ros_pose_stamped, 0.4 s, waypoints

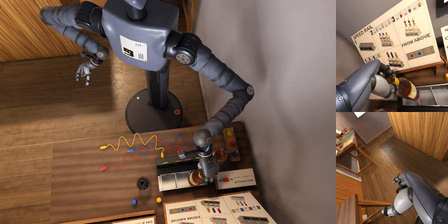R 220 -333 164, 82 3 -57, -20 -92 -35, 53, tips 15 0 124, 15 93 125, 6 43 74, -10 40 66, -22 39 59. L 491 472 294, 16 -2 -99, -66 -75 -9, 18, tips 16 -29 124, 22 -63 126, 4 -62 126, -12 -55 122, -28 -57 109. Base. Camera 639 341 1350, -33 -11 -94, -36 93 2
right_pose: {position: {x: 0.2204, y: -0.3326, z: 0.1643}, orientation: {x: -0.868, y: 0.174, z: -0.453, w: 0.109}}
right_gripper: {position: 0.0531}
right_thumb: {thumb_x: 0.0147, thumb_y: 0.0001, thumb_z: 0.1243}
right_index: {index_x: 0.0150, index_y: 0.0931, index_z: 0.1253}
right_middle: {middle_x: 0.0065, middle_y: 0.0432, middle_z: 0.0743}
right_ring: {ring_x: -0.0101, ring_y: 0.0402, ring_z: 0.0662}
right_little: {little_x: -0.0216, little_y: 0.0390, little_z: 0.0594}
left_pose: {position: {x: 0.4907, y: 0.4722, z: 0.2939}, orientation: {x: -0.931, y: 0.357, z: -0.078, w: 0.019}}
left_gripper: {position: 0.0178}
left_thumb: {thumb_x: 0.0162, thumb_y: -0.0294, thumb_z: 0.1245}
left_index: {index_x: 0.0221, index_y: -0.0629, index_z: 0.1261}
left_middle: {middle_x: 0.0043, middle_y: -0.0616, middle_z: 0.1256}
left_ring: {ring_x: -0.0124, ring_y: -0.0553, ring_z: 0.1217}
left_little: {little_x: -0.0275, little_y: -0.0572, little_z: 0.1088}
base: {forward: 0.0000, left: 0.0000, turn_left: 0.000}

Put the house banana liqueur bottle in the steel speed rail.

right_pose: {position: {x: 0.2196, y: -0.3328, z: 0.1643}, orientation: {x: -0.867, y: 0.174, z: -0.453, w: 0.110}}
right_gripper: {position: 0.0528}
right_thumb: {thumb_x: 0.0147, thumb_y: 0.0002, thumb_z: 0.1243}
right_index: {index_x: 0.0151, index_y: 0.0933, index_z: 0.1253}
right_ring: {ring_x: -0.0101, ring_y: 0.0402, ring_z: 0.0664}
right_little: {little_x: -0.0214, little_y: 0.0391, little_z: 0.0595}
left_pose: {position: {x: 0.5233, y: 0.4096, z: 0.2880}, orientation: {x: -0.930, y: 0.358, z: -0.080, w: 0.018}}
left_gripper: {position: 0.0028}
left_thumb: {thumb_x: 0.0183, thumb_y: -0.0579, thumb_z: 0.1125}
left_index: {index_x: 0.0203, index_y: -0.0449, index_z: 0.1190}
left_middle: {middle_x: 0.0048, middle_y: -0.0510, middle_z: 0.1208}
left_little: {little_x: -0.0276, little_y: -0.0571, little_z: 0.1088}
